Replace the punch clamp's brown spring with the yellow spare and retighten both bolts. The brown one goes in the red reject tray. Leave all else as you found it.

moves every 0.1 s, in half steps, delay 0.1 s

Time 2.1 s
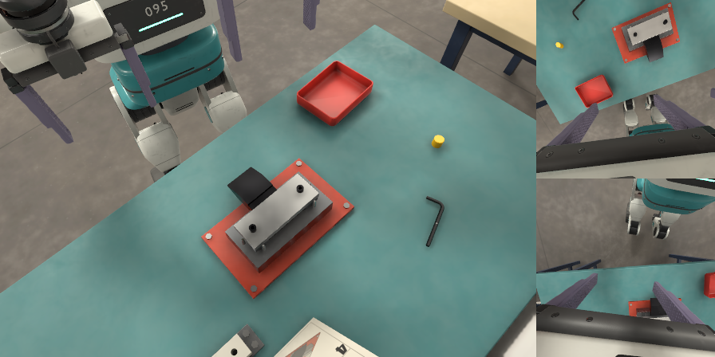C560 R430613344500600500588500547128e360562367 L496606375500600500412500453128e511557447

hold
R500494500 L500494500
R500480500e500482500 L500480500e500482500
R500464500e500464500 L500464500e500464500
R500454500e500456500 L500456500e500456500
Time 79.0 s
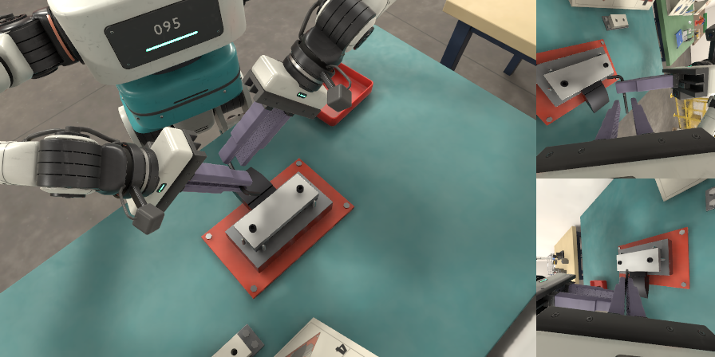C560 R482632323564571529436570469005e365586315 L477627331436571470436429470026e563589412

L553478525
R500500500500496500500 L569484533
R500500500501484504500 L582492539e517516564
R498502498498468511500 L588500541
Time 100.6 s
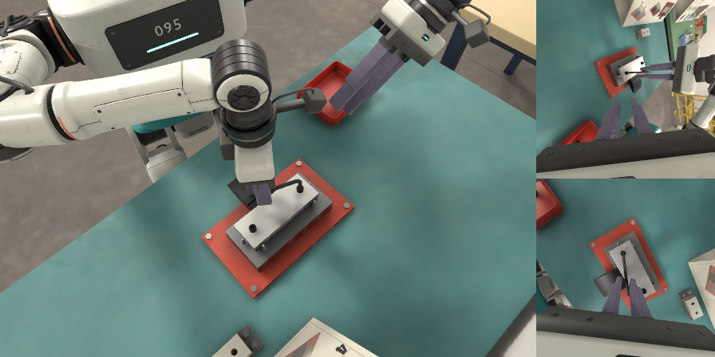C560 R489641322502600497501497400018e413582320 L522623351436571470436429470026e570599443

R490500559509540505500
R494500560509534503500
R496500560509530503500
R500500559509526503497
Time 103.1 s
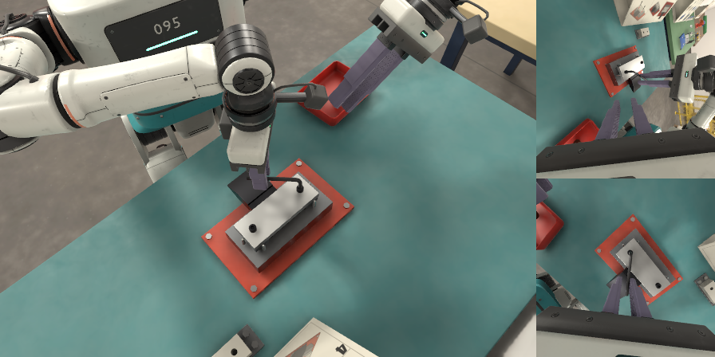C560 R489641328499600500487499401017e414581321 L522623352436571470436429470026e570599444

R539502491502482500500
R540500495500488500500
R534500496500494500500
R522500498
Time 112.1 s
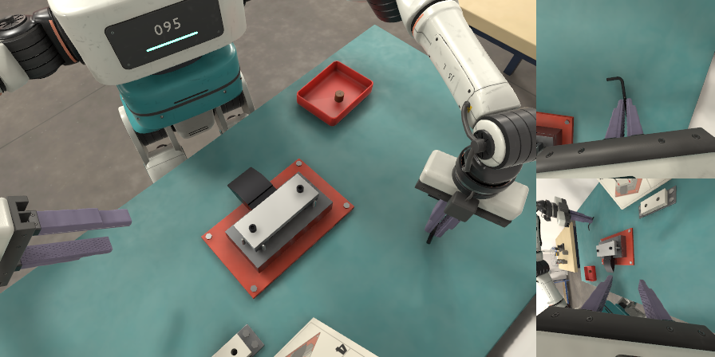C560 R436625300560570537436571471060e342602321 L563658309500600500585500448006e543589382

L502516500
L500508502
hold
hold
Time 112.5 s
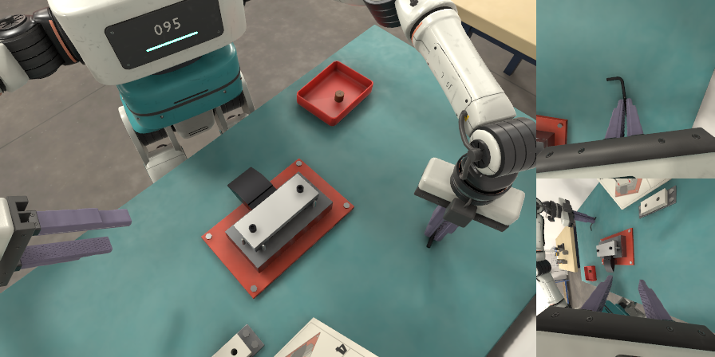C560 R436625300561570537436571471060e342602321 L564662309500600500586500449006e543591381

L500500498500500500520
hold
hold
hold
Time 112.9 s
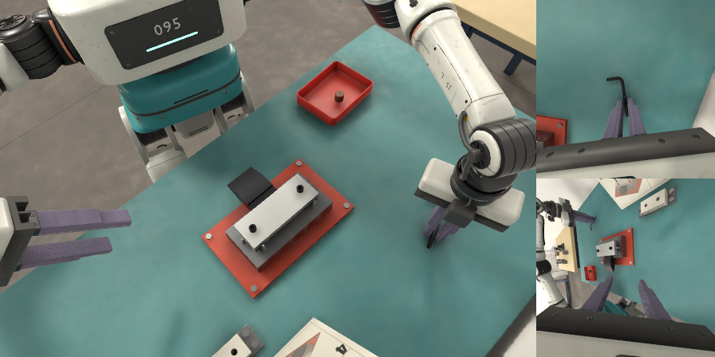C560 R436625300561570537436571471060e342602321 L564662309500600500586500449022e543591381

hold
L500494500
L500484502500500500504
L497470507
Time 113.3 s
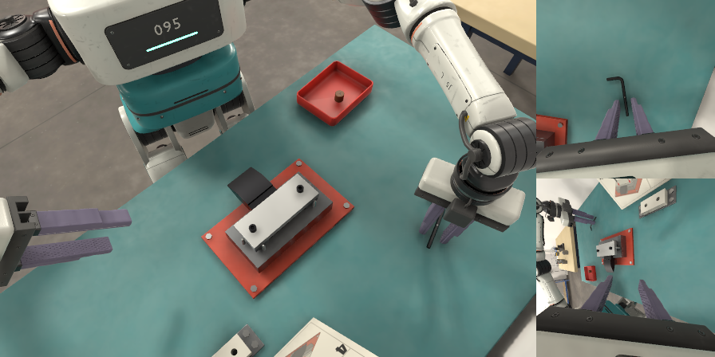C560 R436625300560570537436571471060e342602321 L564661309500600500586500449030e543591381

L494458511500500500512
L488444522
L483434531500500502513
L480432538
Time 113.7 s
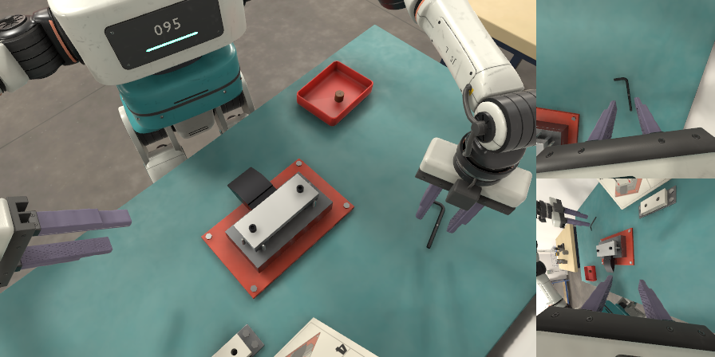C560 R436625300561570537436571471060e342602321 L562650312501600500586499449052e544585385

L480436536500500500505
L485450529
L489468520
L493486509
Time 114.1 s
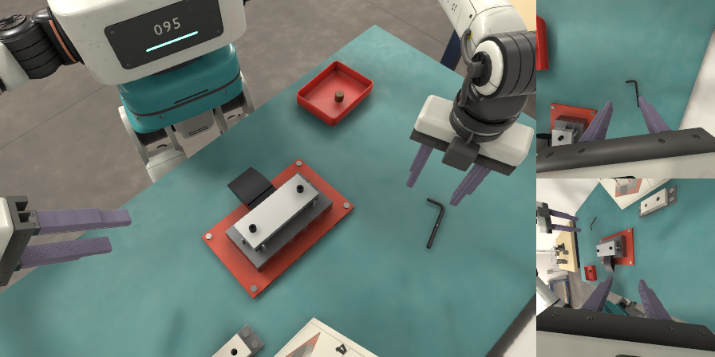C560 R436625300561570537436571471060e342602321 L558638319501600499586499449060e547576393

hold
hold
hold
hold
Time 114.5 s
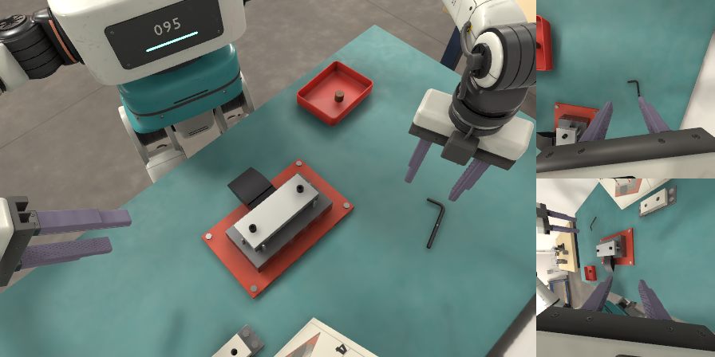C560 R436625300561570537436571471060e342602321 L558637320500600500586500449060e547575394

hold
hold
hold
hold
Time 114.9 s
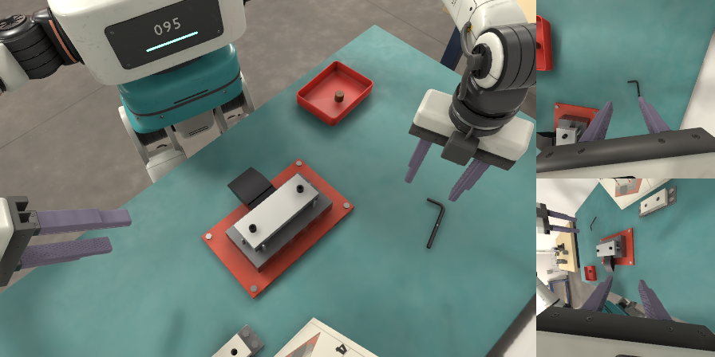C560 R436625300561570537436571471060e342602321 L558637320500600500586500449060e547575394

hold
hold
hold
hold
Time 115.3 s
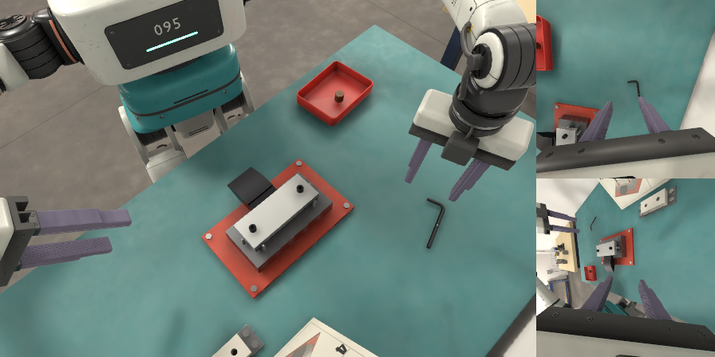C560 R436625300561570537436571471060e342602321 L558637320500600500586500449060e547575394

done
